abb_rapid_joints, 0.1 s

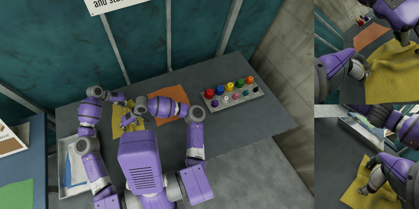R joints 132 29 -75 99 106 -70 -19, 503 36 32, 0 0 -100, 1 100 0, 68, tips 15 5 124, 24 88 125, 6 88 125, -10 40 66. L joints 135 17 -75 45 114 -86 -60, 665 54 37, 0 0 -100, 1 100 0, 0, tips 18 -45 121, 23 -59 124, 3 -46 123, -10 -43 56. Torso joints 189. Base. Camera 91 -78 989, 46 -8 -88, -30 -95 -8
T_ROB_R: MoveAbsJ [132.1,29.2,-75.2,99.3,106.1,-70.2,-19.5], vmax, fine, tool0;
T_ROB_R: g_MoveTo 67.7;
T_ROB_R: Set_thumb [15.2,5.3,124.1];
T_ROB_R: Set_index [24.1,87.6,125.1];
T_ROB_R: Set_middle [6.1,88.4,125.2];
T_ROB_R: Set_ring [-9.8,40.5,66.1];
T_ROB_L: MoveAbsJ [134.9,17.3,-75.5,44.5,114.2,-86.5,-60.4], vmax, fine, tool0;
T_ROB_L: g_MoveTo 0.0;
T_ROB_L: Set_thumb [18.5,-44.9,121.2];
T_ROB_L: Set_index [22.8,-58.9,123.9];
T_ROB_L: Set_middle [3.1,-46.2,123.3];
T_ROB_L: Set_ring [-10.0,-43.4,55.6];
Set_torso [189.0];
Set_base [0.0,0.0,0.0];

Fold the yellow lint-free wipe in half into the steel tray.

T_ROB_R: MoveAbsJ [131.7,29.6,-75.3,99.6,105.9,-70.0,-19.7], vmax, fine, tool0;
T_ROB_R: g_MoveTo 68.0;
T_ROB_R: Set_thumb [15.3,5.9,124.6];
T_ROB_R: Set_index [24.1,87.8,125.1];
T_ROB_R: Set_middle [6.1,88.7,125.2];
T_ROB_R: Set_ring [-9.8,40.7,65.7];
T_ROB_L: MoveAbsJ [134.4,17.5,-75.4,45.1,114.0,-86.0,-60.4], vmax, fine, tool0;
T_ROB_L: Set_thumb [17.3,-57.7,115.2];
T_ROB_L: Set_index [21.9,-53.1,121.7];
T_ROB_L: Set_middle [5.6,-39.5,119.0];
T_ROB_L: Set_ring [-10.0,-42.9,55.8];
Set_base [0.0,-0.1,0.0];
